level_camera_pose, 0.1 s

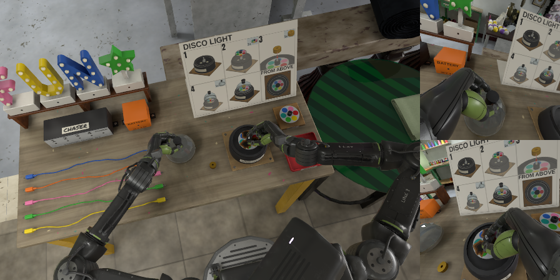R 104 999 454, -74 67 1, 0 -1 100, 4, tips 15 32 124, 16 60 126, 6 44 72, -10 40 64, -22 39 58. L -153 991 441, 70 61 38, 48 0 -88, 10, tips 15 -29 124, 15 -63 126, 6 -45 63, -10 -43 56, -22 -42 51. Base. Camera 1084, -4 91 41, 100 4 0
R526750364426567501500499600004t500500500i500500500m500500500r500500500l500500500 L462748360570561538548500412010t500500500i500500500m500500500r500500500l500500500 B500500500

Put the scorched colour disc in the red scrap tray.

R526745363426567501500498600000t501510497i502486496m500500497r500500497l501501498 L462748360570561538548500412000t501489497i502511497
